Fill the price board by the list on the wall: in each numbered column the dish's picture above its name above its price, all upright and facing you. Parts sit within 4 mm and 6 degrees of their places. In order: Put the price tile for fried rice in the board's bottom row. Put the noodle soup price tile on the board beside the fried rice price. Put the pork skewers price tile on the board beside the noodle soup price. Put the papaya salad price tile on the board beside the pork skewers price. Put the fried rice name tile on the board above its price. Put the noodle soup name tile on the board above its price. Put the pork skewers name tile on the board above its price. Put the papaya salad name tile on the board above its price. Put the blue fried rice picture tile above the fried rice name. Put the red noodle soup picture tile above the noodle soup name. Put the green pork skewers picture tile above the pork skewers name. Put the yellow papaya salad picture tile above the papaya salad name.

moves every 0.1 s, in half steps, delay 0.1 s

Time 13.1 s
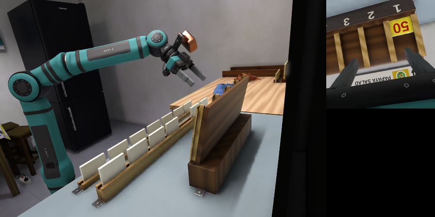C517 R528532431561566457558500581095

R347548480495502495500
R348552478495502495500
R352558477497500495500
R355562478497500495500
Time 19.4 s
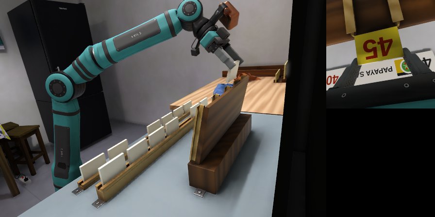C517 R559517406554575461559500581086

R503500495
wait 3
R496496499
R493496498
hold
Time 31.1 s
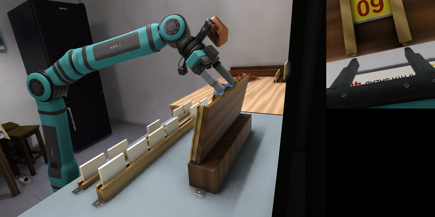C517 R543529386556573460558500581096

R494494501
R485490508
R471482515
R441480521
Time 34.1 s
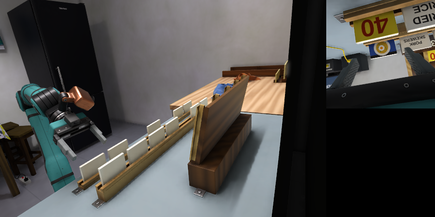C517 R436564381565560453558500581096

hold
hold
R501516498
R501534498
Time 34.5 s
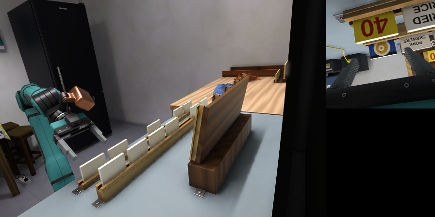C517 R437565381565560453558500581096

R501548498
R500548500
R500542500
R500532500
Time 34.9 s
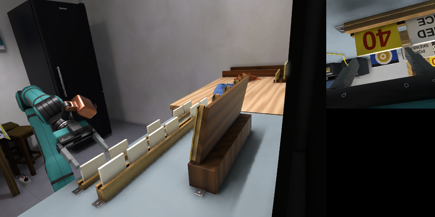C517 R437573380565560453558500581096

R500518500
hold
R500500500
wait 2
R500498500500500500480
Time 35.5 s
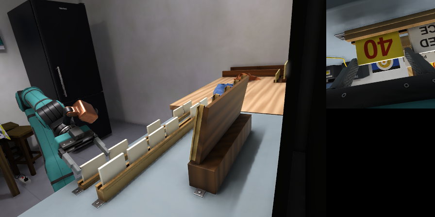C517 R437576380565560453558500581096

hold
hold
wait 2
R500496500
R500486500
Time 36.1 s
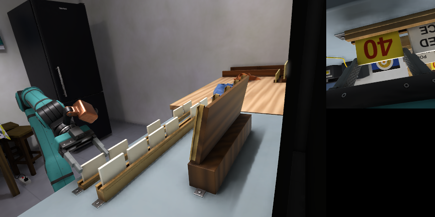C517 R437576380565560453558500581086

R500468500
R502440500
R506408499
R520384499
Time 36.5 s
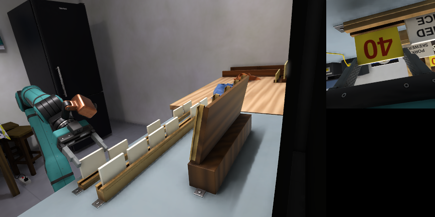C517 R437569381565560453559500581086

R543370498500500502500
R571374497503500505500
R598384494506500507500
R615398492506498507500
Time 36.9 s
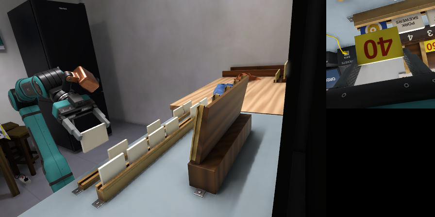C517 R445547380563562454559500581086

R628410491506498507500
R634422491506498507500
R640430490506500507500
R641438488506500507500
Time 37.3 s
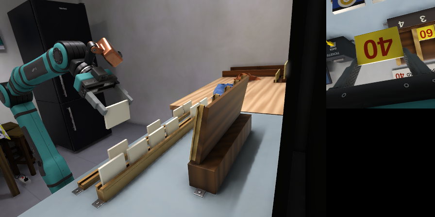C517 R468532378560567457558500581086

R643442485506500507500
R644448483506498507500
R646454480506498507500
R646460474506500507500
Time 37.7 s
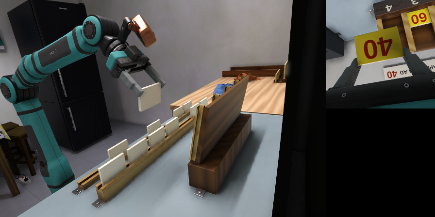C517 R493522375557572459558500581086

R645466468503500505500
R635476464503500503500
R620486462
R594496462500500500500
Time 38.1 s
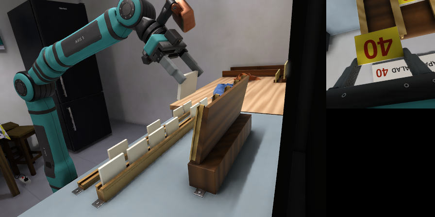C517 R519517370553575461559500581086

R566504467
R538506478
R516502488
hold
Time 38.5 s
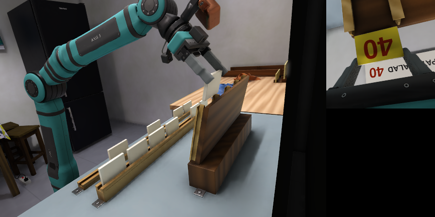C517 R531518364553575461559500581086

hold
R498498500
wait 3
R494496501
hold
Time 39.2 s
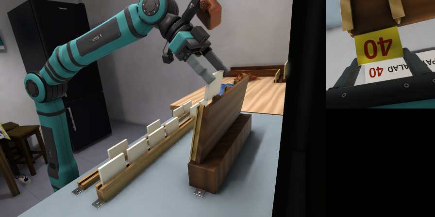C517 R531518364554575461559500581086

hold
hold
hold
R496504499502500500500
R494512501
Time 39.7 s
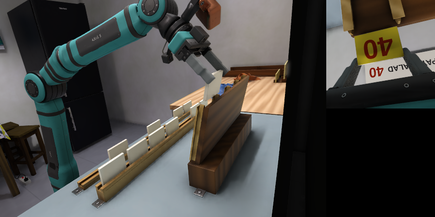C517 R531517364554575461559500581086

R492522502
R491530504
R489536505
R489538507
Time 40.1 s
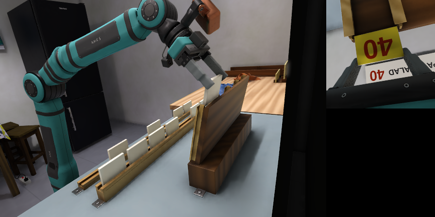C517 R530521364554575462559499581086

R491534504
R493528504
R494516501
hold
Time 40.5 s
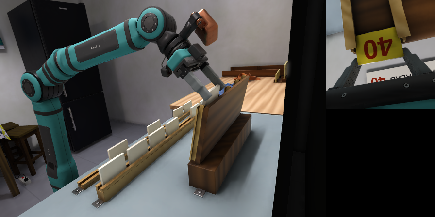C517 R529528365554575462559500581086

hold
hold
R498496500500500500510
hold
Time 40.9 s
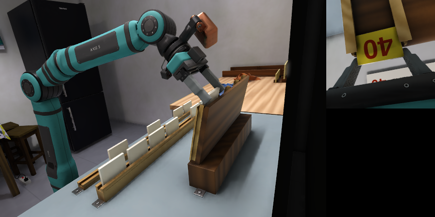C517 R529529365554575462559500581086

hold
hold
R496496501
R495496503
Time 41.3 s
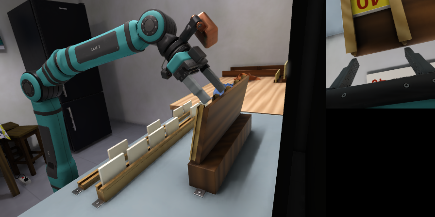C517 R529529365554575462559500581096

R491494504
R481488513
R464482521
R435482539500500498500
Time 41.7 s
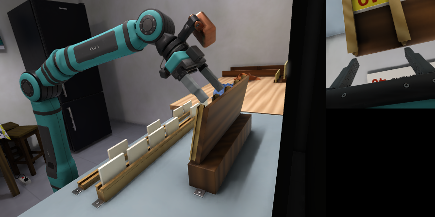C517 R527528366554575462559500581096

R406490552499500496500
R382504562496500493500
R368520566494500491500
R366534564494500491500
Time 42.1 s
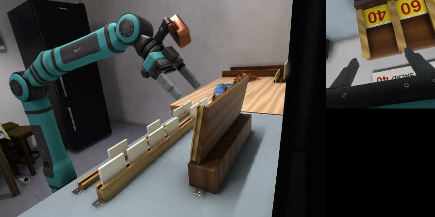C517 R511527375556573461559499581096

R367544562494500491500
R368550558494500491500
R369556555492500492500
R371562555492500492500
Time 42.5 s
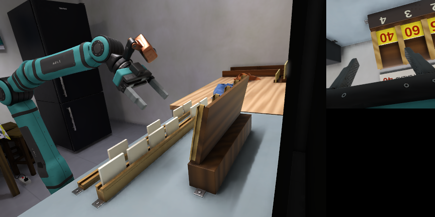C517 R488535386560568457558499581096

R375568554494500491500
R381576552494500491500
R386582549494500491500
R403584543
